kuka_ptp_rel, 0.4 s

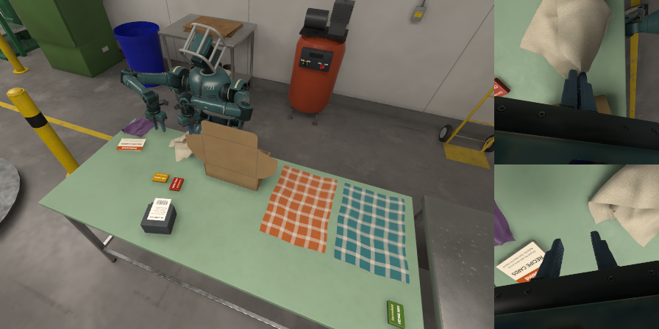R joints 114 34 -99 99 -69 91 65, 442 -121 932, -1 0 -100, 1 100 0, 42. L joints 106 28 -84 99 106 -101 -45, 424 82 957, 1 1 -100, -88 48 0, 2. Torso joints 245. Base. Camera 1314 737 1857, -64 -23 -74, -36 93 2

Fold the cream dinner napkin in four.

R: PTP_REL {A1 0.27, A2 -1.11, A3 -0.68, A4 -0.47, A5 0.30, A6 -0.75, A7 0.34}
L: PTP_REL {A1 -0.03, A2 0.98, A3 -0.06, A4 0.30, A5 0.36, A6 -0.15, A7 2.15}
L: GRIP(1.6)
